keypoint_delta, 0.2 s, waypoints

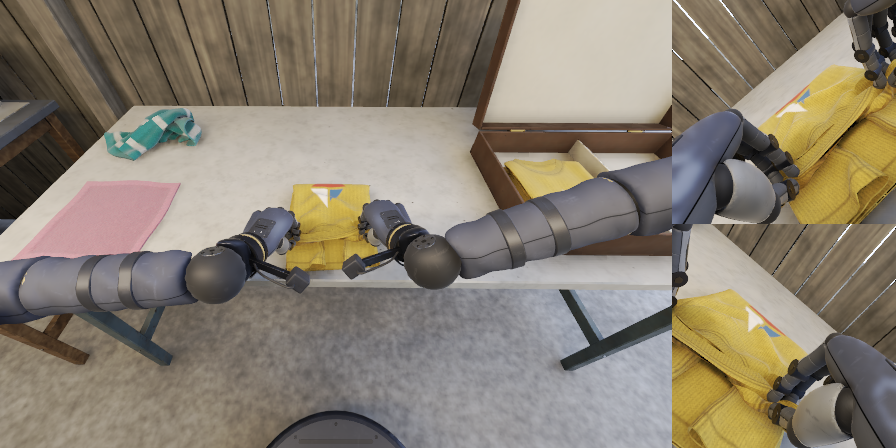R 64 453 373, -14 92 37, -23 -40 89, 0, tips 16 41 123, 22 54 126, 5 54 125, -13 54 122, -29 55 110. L -89 453 354, 14 91 38, -23 40 -89, 0, tips 15 -42 123, 21 -55 126, 4 -52 125, -13 -54 122, -28 -54 110. Base. Head 0 49. Camera 486, 0 75 66, 100 0 0

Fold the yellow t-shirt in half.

R500498502507514464493495518t499481501i499516499m498516500r501513500l501513499 L499499502493513467507492519t500519502i500484499m501485500r501485499l500485500 B500500500
